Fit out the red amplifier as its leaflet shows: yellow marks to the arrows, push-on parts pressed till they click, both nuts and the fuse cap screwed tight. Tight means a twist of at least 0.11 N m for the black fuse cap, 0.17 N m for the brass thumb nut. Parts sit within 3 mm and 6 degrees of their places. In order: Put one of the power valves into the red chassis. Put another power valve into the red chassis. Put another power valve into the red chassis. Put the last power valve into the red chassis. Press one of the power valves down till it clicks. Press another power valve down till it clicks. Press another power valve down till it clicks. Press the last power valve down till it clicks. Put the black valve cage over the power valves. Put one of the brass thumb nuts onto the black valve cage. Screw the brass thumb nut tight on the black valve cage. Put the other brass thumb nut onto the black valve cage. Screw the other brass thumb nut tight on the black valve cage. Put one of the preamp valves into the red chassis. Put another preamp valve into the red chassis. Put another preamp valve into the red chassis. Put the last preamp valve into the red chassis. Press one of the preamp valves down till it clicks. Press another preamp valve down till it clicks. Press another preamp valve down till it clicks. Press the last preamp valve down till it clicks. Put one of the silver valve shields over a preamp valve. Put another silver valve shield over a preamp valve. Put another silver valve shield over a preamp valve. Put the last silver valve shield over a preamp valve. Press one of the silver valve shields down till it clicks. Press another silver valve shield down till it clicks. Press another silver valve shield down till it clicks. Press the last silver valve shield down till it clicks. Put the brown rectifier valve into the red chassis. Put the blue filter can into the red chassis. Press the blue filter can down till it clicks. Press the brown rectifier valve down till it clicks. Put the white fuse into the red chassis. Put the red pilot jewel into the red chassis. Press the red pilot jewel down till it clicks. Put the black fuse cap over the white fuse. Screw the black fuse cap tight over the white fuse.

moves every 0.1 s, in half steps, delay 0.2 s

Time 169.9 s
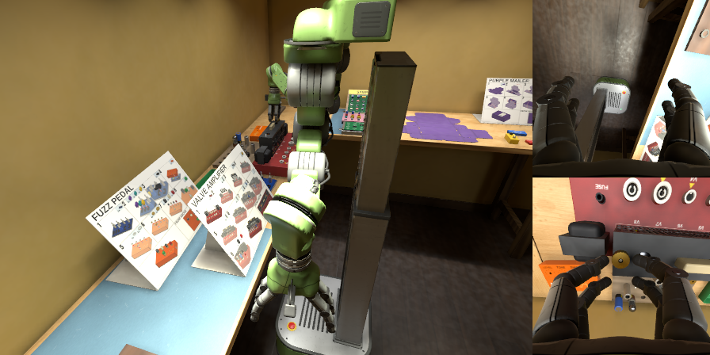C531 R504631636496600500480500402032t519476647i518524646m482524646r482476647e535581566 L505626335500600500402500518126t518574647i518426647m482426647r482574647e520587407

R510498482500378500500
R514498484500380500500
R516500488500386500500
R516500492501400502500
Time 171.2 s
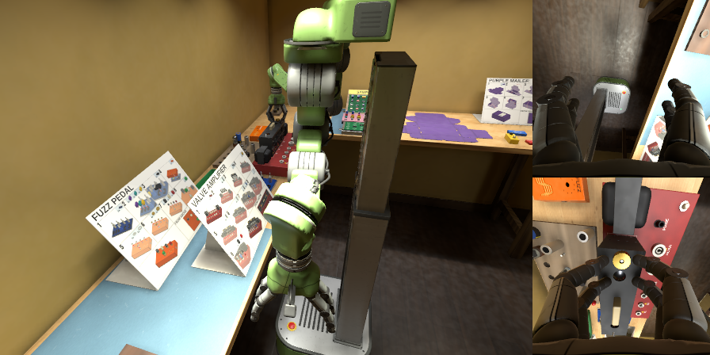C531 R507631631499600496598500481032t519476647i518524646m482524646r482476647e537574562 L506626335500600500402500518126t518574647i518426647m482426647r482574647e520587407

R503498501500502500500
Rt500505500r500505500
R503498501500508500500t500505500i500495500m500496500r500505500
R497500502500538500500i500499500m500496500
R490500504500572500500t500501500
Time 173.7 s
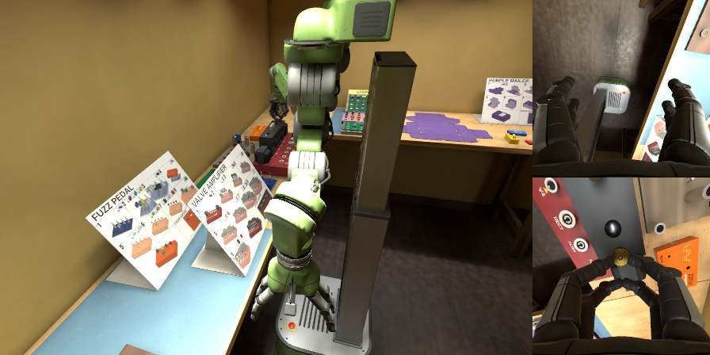C531 R512631641502600503416500555015t517484646i518516646m482507642r482495642e536592569 L506626335500600500402500518126t518574647i518426647m482426647r482574647e520587407

R496498490498498501500t501507497i499491497m500498499r500502499
Rt500502499i500497499m500499500r500501500
R496498493498496501500t500499500i500501500m500500499r500499500
R496498493498486501500t500499500m500501500r500499500
R494498494500476500500t500499500i500501500m500502500r500498500
R495500496500472500500t500499500i500502500m500503500r500498500
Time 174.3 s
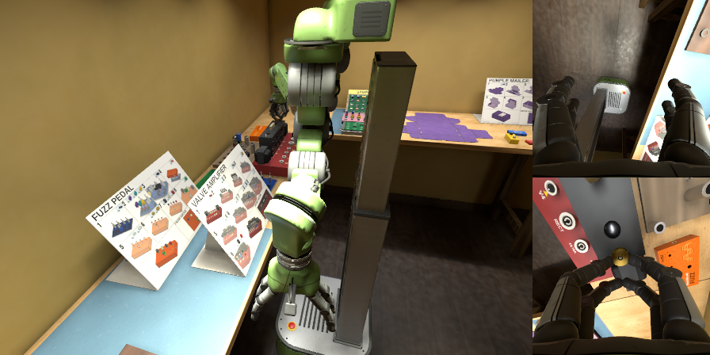C531 R512631641502600503417500556017t517483646i518516646m482508643r482495643e536592569 L506626335500600500402500518126t518574647i518426647m482426647r482574647e520587407

R496500498500472500500t501495500i500505500m500507501r500492501
R499500498500482500500t501494500i500507500m500510503r500487503
Ri500505500m500510503r500487503
Rt501499499i500502500m500508502r500490502
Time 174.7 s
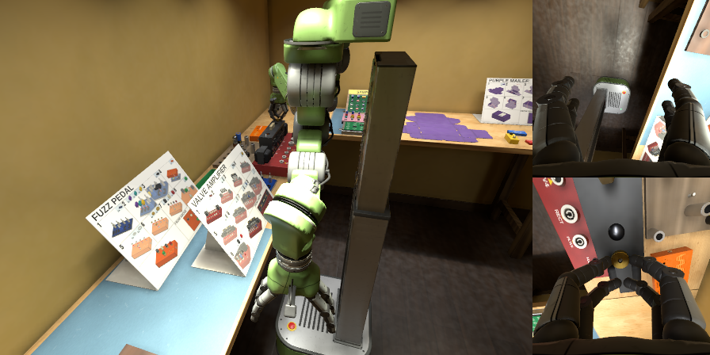C531 R510631640501600503409500542023t517480647i518519646m482510643r482493643e535591569 L506626335500600500402500518126t518574647i518426647m482426647r482574647e520587407

Rt501501499m500505501r500494501
Rt500501500m500504501r500496501
hold
hold
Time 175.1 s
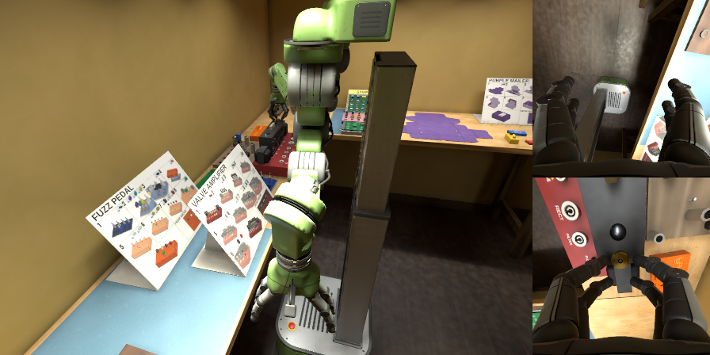C531 R510631640501600503407500537032t518476646i518524646m482522646r482479646e535591569 L506626335500600500402500518126t518574647i518426647m482426647r482574647e520587407

Rt500504500i500495500m500495500r500505500
R501498497t500510500i500489500m500490500r500510500
R502498496499502498500t500505498i500494498m500493498r500507498
Rt500517493i500477490m500476490r500523490
Rt500528485i500462477m500463477r500537477
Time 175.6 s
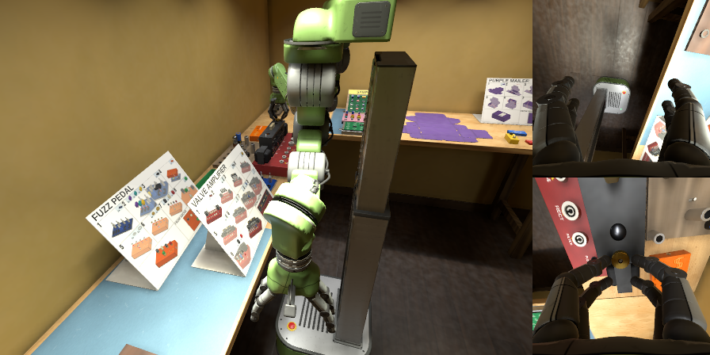C531 R510631640501600503407500537025t518480647i518520646m482520647r482480646e535591569 L505626335500600500402500518126t518574647i518426647m482426647r482574647e520587407

Rt500534479i500453466m500458468r500542469
R502496499501502502500i500454468m500467475r500533476
R502496499501506502500t501534479i500453467m500466474r500533475
R505496497500522500500m500466475r500533476
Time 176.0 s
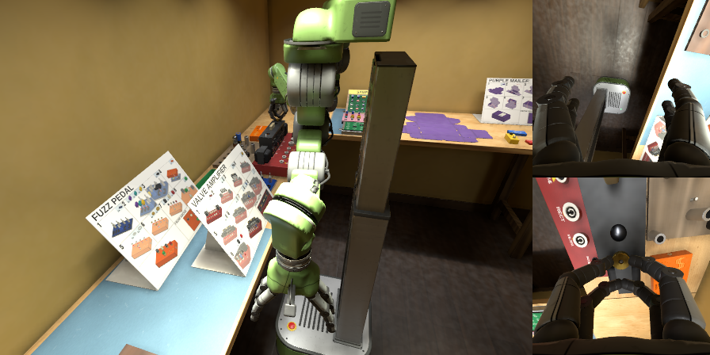C531 R510631640502600503407501538017t518484645i518516645m482505641r482495640e535591569 L505626335500600500402500518126t518574647i518426647m482426647r482574647e520587407

R507496496500540500500
R507496493500552500500
R507496493500554500500
R506496494500536500500
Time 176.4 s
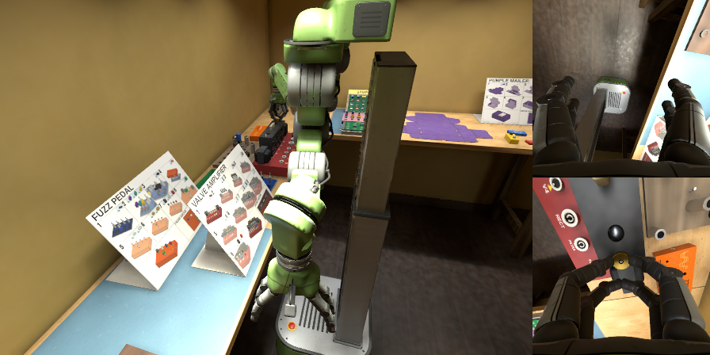C531 R511631639502600503414500551016t518484645i518516645m482505641r482496641e535592569 L506626335500600500402500518126t518574647i518426647m482426647r482574647e520587407

hold
R502496499500504500500
hold
Rt501527486i500462477m500473482r500527482
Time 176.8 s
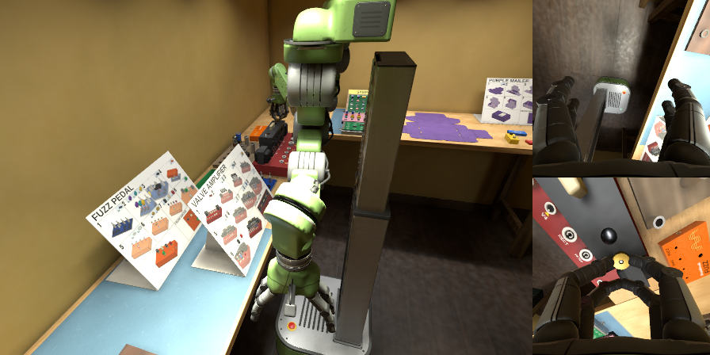C531 R512631639503600502429500571017t518484645i518517645m482505641r482496641e536593569 L506626335500600500402500518126t518574647i518426647m482426647r482574647e520587407

Rt500510496i500485494m500490495r500510495
Rt500499500i500500501m500500501r500500501
Rt500499500i500501500m500501500r500499500
Rt500499500i500501500m500501500r500499500
Rt500499499i500502499m500501499r500499499
Rt501496500i500504500m500507501r500493501
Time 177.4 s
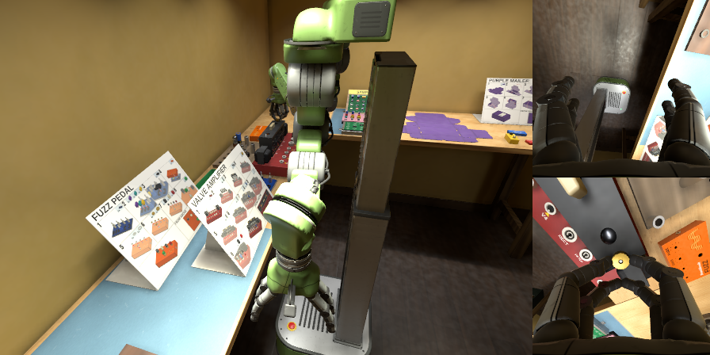C531 R512631639503600502429500571020t517482646i518518646m482507642r482494642e535593569 L505626335500600500402500518126t518574647i518426647m482426647r482574647e520587407

Rt501493500i500506500m500512503r500488503
Rt501494501i500505501m500513504r500486504
Rt500498501i500502501m500511503r500489504
Rr500493502
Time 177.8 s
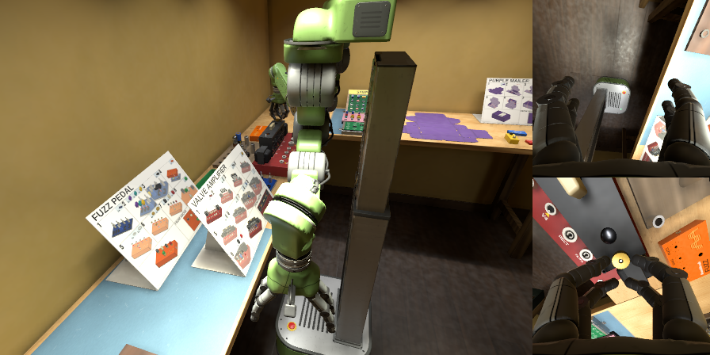C531 R512631639503600502430501571031t518476646i518523646m482515644r482486643e535592569 L506626335500600500402500518126t518574647i518426647m482426647r482574647e520587407

Rm500504501r500496501
hold
hold
R501484497t500501500i500498500m500499500r500501500
R497468495t500509497i500486496m500487496r500513496
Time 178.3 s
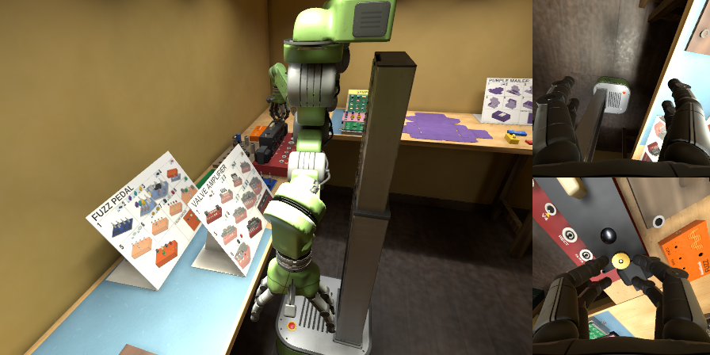C531 R512631639503600502430501571033t518476646i518524647m482523646r482477646e535592569 L506626335500600500402500518126t518574647i518426647m482426647r482574647e520587407

R480464484500504500500t500502500i500498500m500498500r500502500
R461470468500506500500t500507498i500489497m500489497r500510497
R435482446497510499500t500497502i500505502m500505502r500495502
R414494431496514498500i500504501
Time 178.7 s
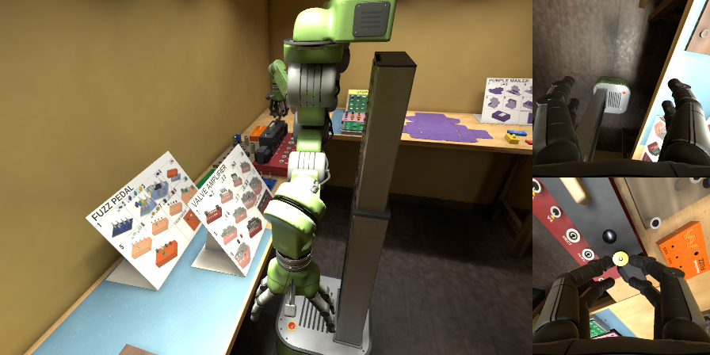C531 R510626638503600502431500572020t518481645i518516645m482517645r482483645e535590569 L506626335500600500402500518126t518574647i518426647m482426647r482574647e520587407

R404506419498522497500
R403516414498528497500
R411528407499532498500
R421538405499532498500
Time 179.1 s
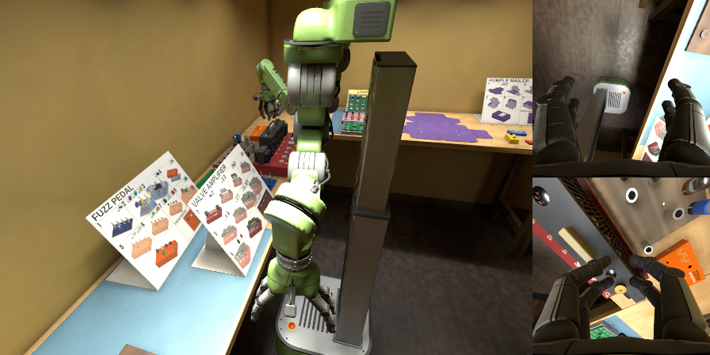C531 R496624627504600501437502577025t518479647i518519646m482520646r482480646e528589562 L506626335500600500402500518126t518574647i518426647m482426647r482574647e520587407

R434548402497528499500
R440558401498524501500
R447566401499514503500
R450570402500502504500
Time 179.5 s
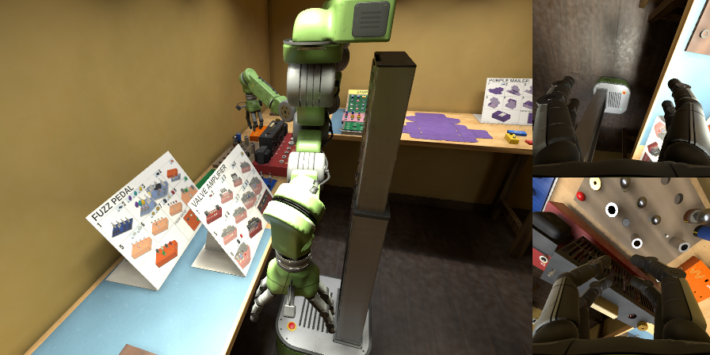C531 R477631607507600499456504590027t518478647i518521646m482521647r482479646e523594553 L505627335500600500402500518126t518574647i518426647m482426647r482574647e520587407

R453572404499492506500
R458572408499486506500
R471568421499478506500
R483560440500474507500
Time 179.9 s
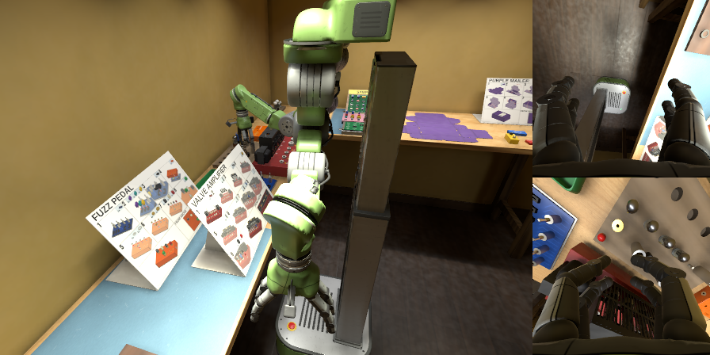C531 R464647583505600499461503592027t518478647i518521646m482521647r482479646e522607543 L505627335500600500402500518126t518574647i518426647m482426647r482574647e520587407

R495544465500478507500
R502530485499486506500
R502516496499494503500
R503506501
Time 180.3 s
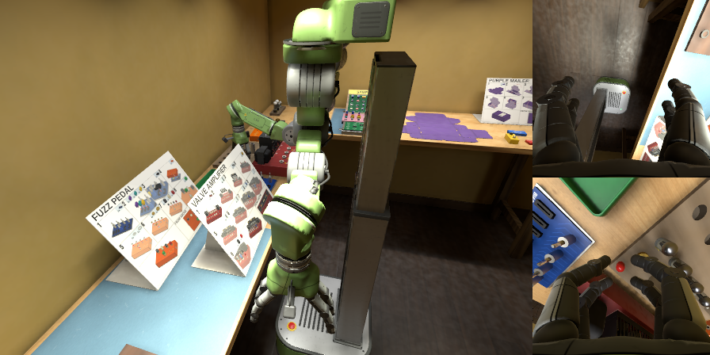C531 R460660570502600500447501585027t518478647i518521646m482521647r482479646e526613536 L505627334500600500402500518126t518574647i518426647m482426647r482574647e520587407

hold
hold
Re508474497
Re508474497
